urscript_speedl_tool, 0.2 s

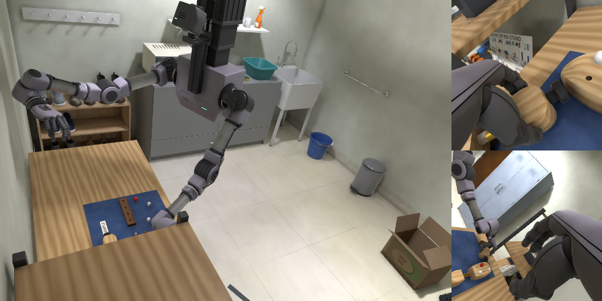R -525 728 1042, 32 87 -38, 83 -45 -34, 54, tips 15 12 125, 24 81 126, 5 81 126, -11 40 66, -27 38 60. L -98 1155 762, -16 99 -1, -4 0 100, 50, tips 15 -16 124, 24 -81 125, 5 -80 125, -11 -41 59, -27 -38 54. Base. Camera 1200, 10 54 84, 98 -18 0

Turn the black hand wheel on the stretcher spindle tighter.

speedl(in_tool([0.000, 0.000, 0.000, 0.00, 0.00, 0.00]), a=5) # right
rq_move(112) # right
set_thumb([0.000, 0.000, 0.000]) # right
set_index([0.000, 0.000, 0.000]) # right
set_middle([0.000, 0.000, 0.000]) # right
set_ring([0.000, 0.000, 0.000]) # right
set_little([0.000, 0.000, 0.000]) # right
speedl(in_tool([0.000, 0.000, 0.000, 0.00, 0.00, 0.00]), a=5) # left
rq_move(162) # left
set_thumb([0.000, 0.000, 0.000]) # left
set_index([0.000, 0.000, 0.000]) # left
set_middle([0.000, 0.000, 0.000]) # left
set_ring([-0.001, -0.005, -0.010]) # left
set_little([-0.001, -0.005, -0.011]) # left
set_base([0.000, 0.000, 0.00])
